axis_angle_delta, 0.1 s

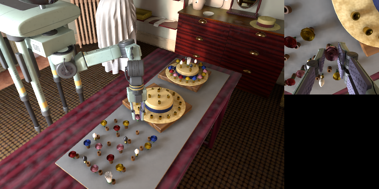R 724 -9 916, 12 -12 -99, 69 72 0, 24. Base. Camera 1152 -604 1639, -44 64 -63, 82 57 1

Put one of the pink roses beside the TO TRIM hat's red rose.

position: -2.1 3.5 1.6; rotation: 0.00 0.00 1.00 1.5; gripper: 2.0
base: 0.0 0.0 0.0
